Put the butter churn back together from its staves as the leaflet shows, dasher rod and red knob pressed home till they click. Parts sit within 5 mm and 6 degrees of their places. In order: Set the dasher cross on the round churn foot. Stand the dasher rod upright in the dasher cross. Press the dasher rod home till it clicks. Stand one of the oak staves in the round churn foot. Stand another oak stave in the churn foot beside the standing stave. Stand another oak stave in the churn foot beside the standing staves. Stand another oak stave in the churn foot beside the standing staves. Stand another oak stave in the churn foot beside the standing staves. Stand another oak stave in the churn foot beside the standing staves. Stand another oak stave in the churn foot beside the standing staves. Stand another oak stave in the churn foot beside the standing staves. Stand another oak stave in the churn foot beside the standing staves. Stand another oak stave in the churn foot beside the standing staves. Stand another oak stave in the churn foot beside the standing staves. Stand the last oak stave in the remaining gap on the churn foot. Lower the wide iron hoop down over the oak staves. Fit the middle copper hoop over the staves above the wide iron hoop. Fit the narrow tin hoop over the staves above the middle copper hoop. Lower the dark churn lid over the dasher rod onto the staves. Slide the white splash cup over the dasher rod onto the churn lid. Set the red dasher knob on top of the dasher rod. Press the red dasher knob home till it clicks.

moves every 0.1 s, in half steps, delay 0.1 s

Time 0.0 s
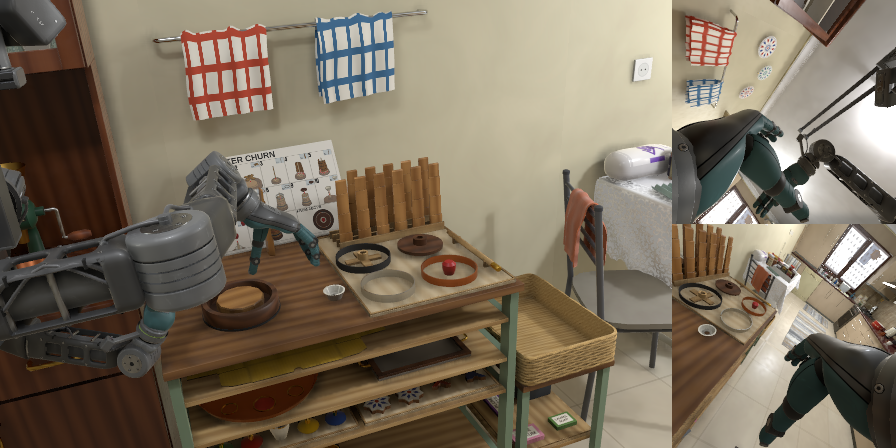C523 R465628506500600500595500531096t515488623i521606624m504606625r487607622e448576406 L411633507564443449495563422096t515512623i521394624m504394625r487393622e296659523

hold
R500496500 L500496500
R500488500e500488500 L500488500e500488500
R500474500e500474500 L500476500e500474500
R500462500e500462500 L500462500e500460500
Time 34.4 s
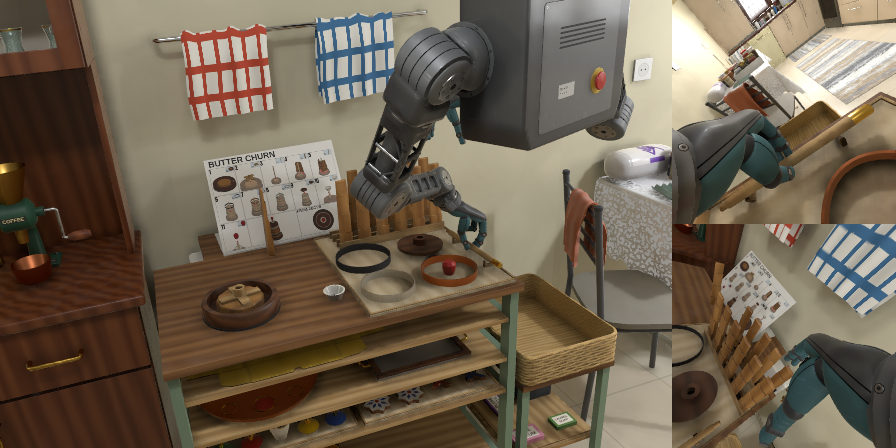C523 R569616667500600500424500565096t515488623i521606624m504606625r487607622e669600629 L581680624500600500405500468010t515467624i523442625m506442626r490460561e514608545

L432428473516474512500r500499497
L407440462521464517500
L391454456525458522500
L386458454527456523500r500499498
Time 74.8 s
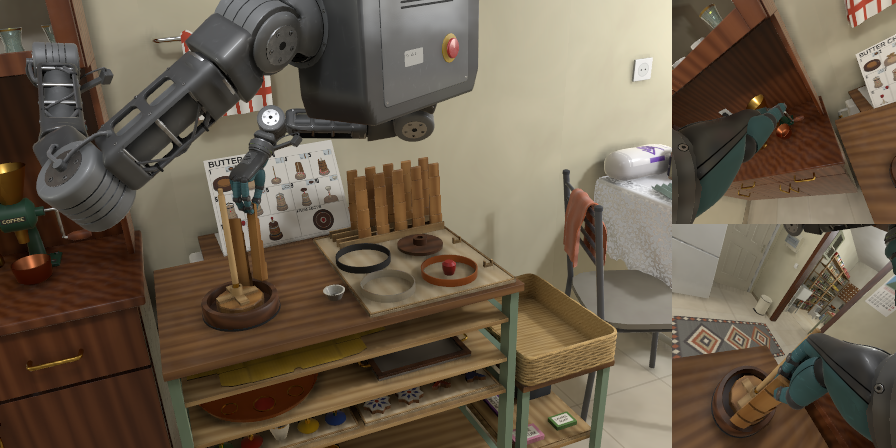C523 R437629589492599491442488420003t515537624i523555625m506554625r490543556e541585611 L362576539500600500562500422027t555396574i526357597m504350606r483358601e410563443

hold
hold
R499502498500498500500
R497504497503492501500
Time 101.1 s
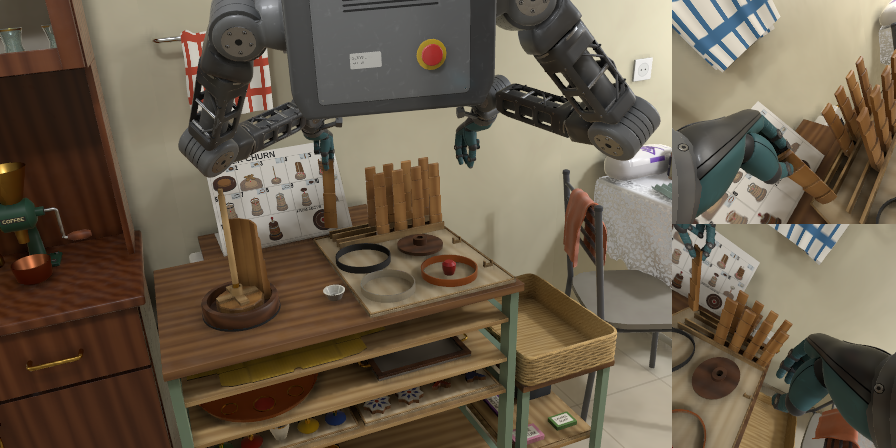C523 R578622631500600500477500597024t515528624i524566625m506566626r490541566e633581531 L480626658501600509477509403002t515462624i524445625m506444625r490458556e425582559

L409500431501574497500
L415500437499568498500
L420500443499562498500
L425500448499560498500
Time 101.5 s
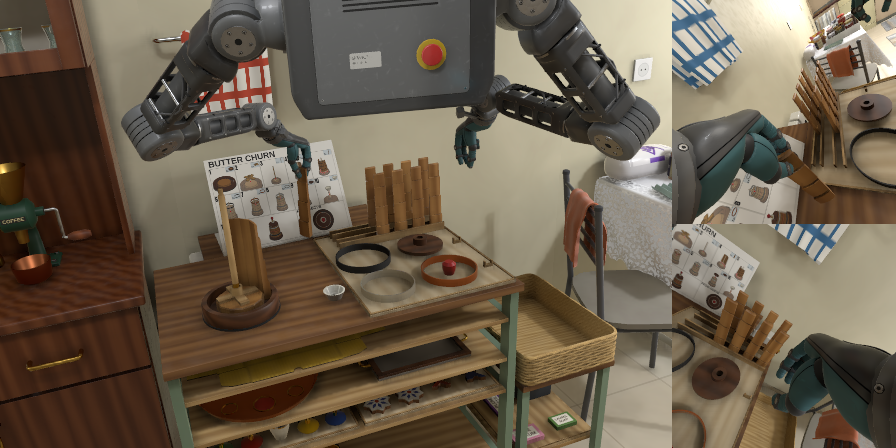C523 R578622631500600500477500597024t515528624i524566625m506566626r490541566e633581531 L463626644505600507433509427002t515462624i524445625m506444625r490457556e400569549

L424502446499562498500
L420502441501566497500
L415502435501572497500
L410502430499576498500
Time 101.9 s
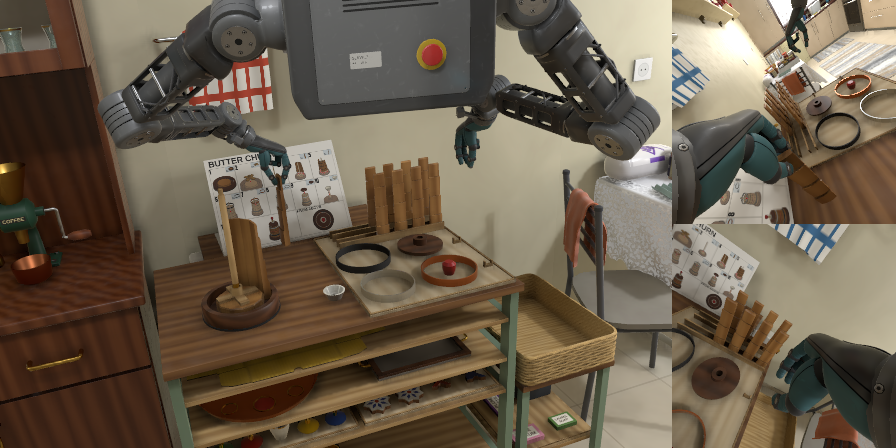C523 R578622631500600500477500597024t515528624i524566625m506566626r490541566e633581531 L448626633509600505408510463002t515462624i524445625m506444625r490457556e391560544

L407502427499580498500
L404504426499580498500
L404502426499582498500
L406502425497582499500
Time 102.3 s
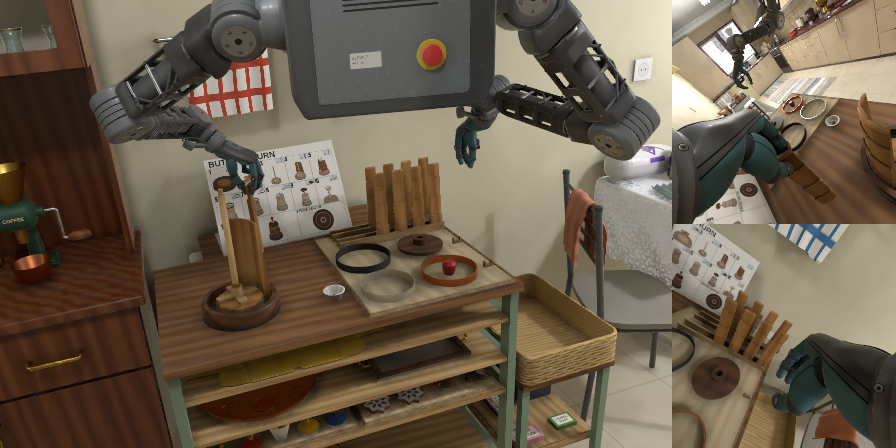C523 R578622631500600500477500597024t515528624i524566625m506566626r490541566e633581531 L432627620511599501401511510002t515462624i524445625m506444625r490457556e389557542

L409502426497580499500
L411504427498576501500
L427506429498566501500
L457508427498552501500
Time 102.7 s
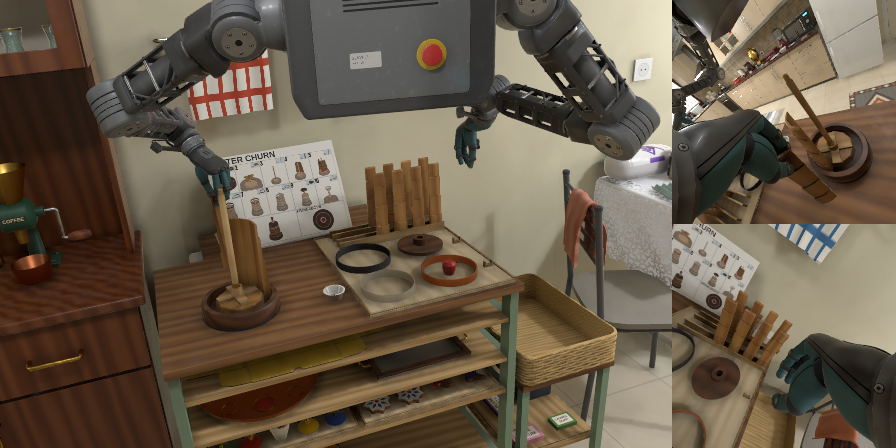C523 R578622631500600500477500597024t515528624i524566625m506566626r490541566e633581531 L414627605510599495421512561002t515462624i524445625m506444625r490457556e388554543

L490510432498534501500
L513510440498518501500
L519508459
L513504479
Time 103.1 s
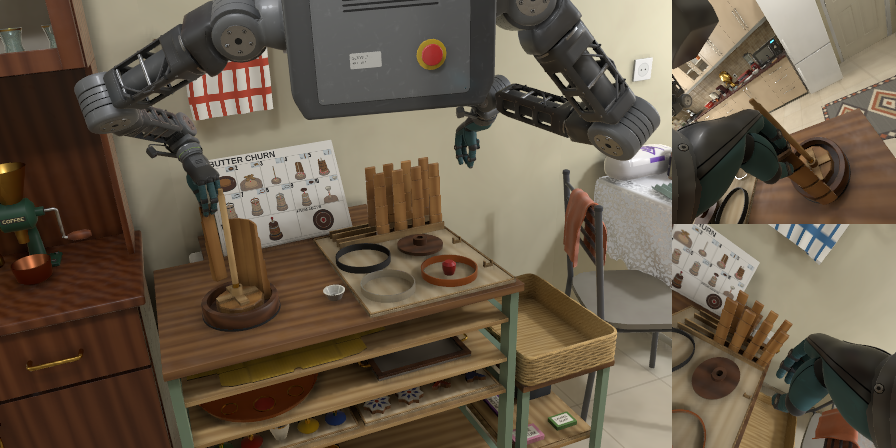C523 R578622631500600500477500597024t515528624i524566625m506566626r490541566e633581531 L410629590508599491441512580002t515462624i524445625m506444625r490457556e384551537

hold
hold
L501500502t503482493
hold
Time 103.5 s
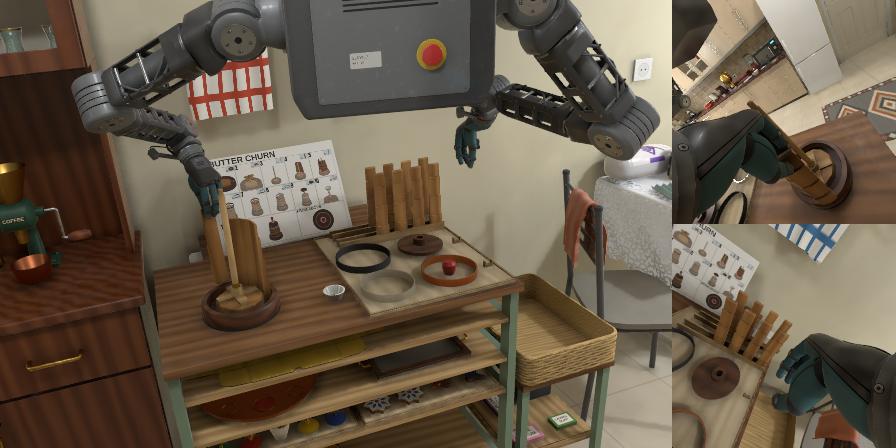C523 R578622631500600500477500597024t515528624i524566625m506566626r490541566e633581531 L411629589508599491441512580002t515462624i524445625m506444625r490457556e384550536

hold
hold
L502500499
L505500498501502502500
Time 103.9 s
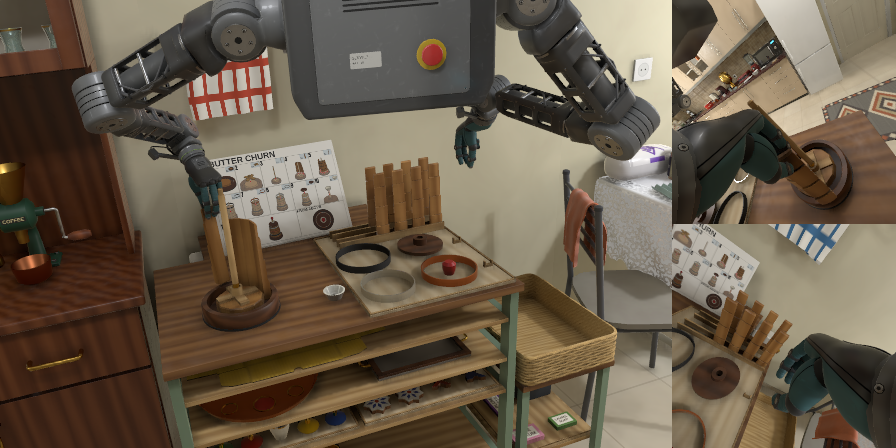C523 R578622631500600500477500597024t515528624i524566625m506566626r490541566e633581531 L411630589508599491441512579002t515462624i524445625m506444625r490457556e384550536

L511498495501504502500
L511498495501504502500
L511498495501504502500
L511500495499504503500
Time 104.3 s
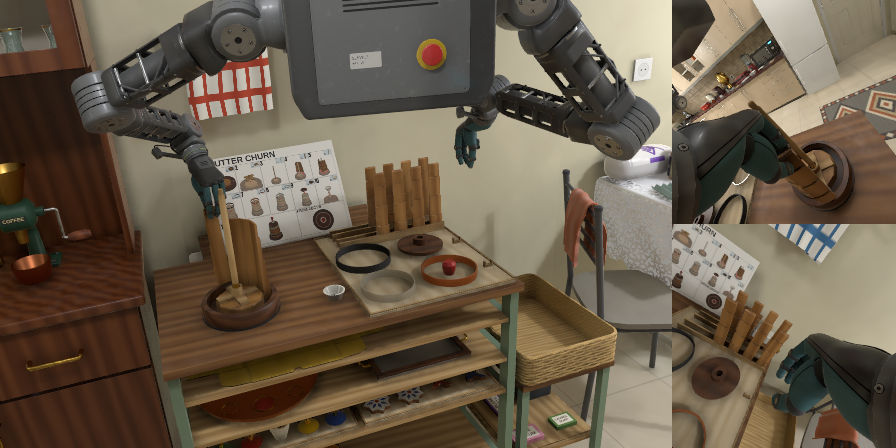C523 R578622631500600500477500597024t515528624i524566625m506566626r490541566e633581531 L413629588507599491442511581002t515462624i524445625m506444625r490457556e384550536

L511500495499504503500e499496503
L512500497500504500500e499494503
L511500495500504500500
L510502493500506500500
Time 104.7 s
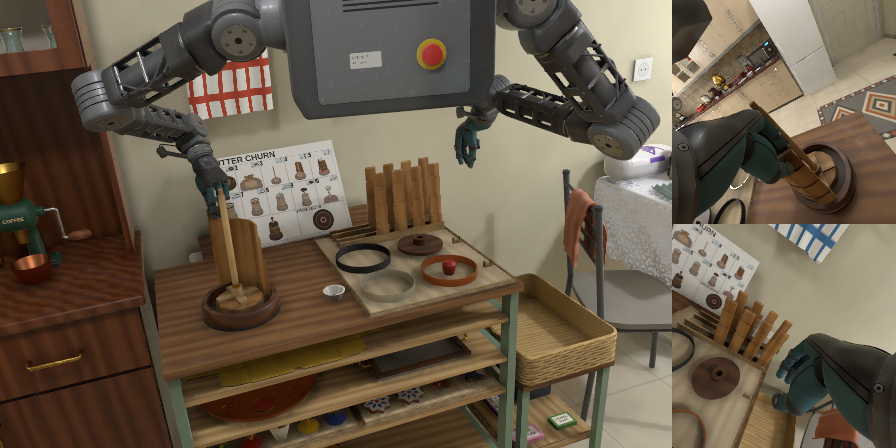C523 R578622631500600500477500597024t515528624i524566625m506566626r490541566e633581531 L415629587506599491445510583002t515462624i524445625m506444625r490457556e383549536

L508506494
L507508495500504500500
L505510496500504500500
L505510496
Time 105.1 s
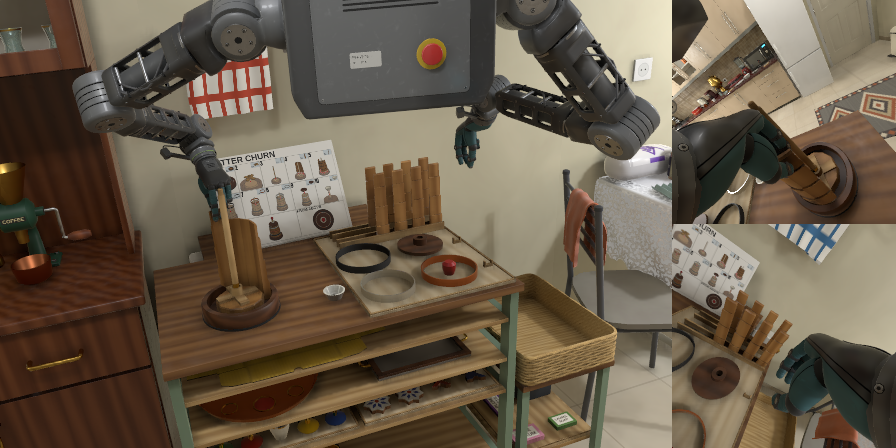C523 R578622631500600500477500597024t515528624i524566625m506566626r490541566e633581531 L417631586505599491447510584002t515462624i524445625m506444625r490457556e384550536

L504510498
L502512499501502502500
L502512499
L502512499
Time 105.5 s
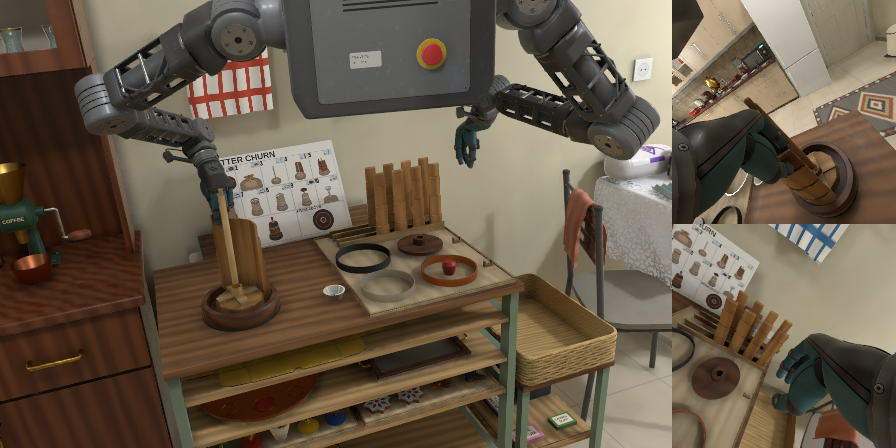C523 R578622631500600500477500597024t515528624i524566625m506566626r490541566e633581531 L417633585504600491449510585002t515462624i524445625m506444625r490457556e384551536

L502510499502502499500
L502510499503502501500
L501510497
L504512498501502502500
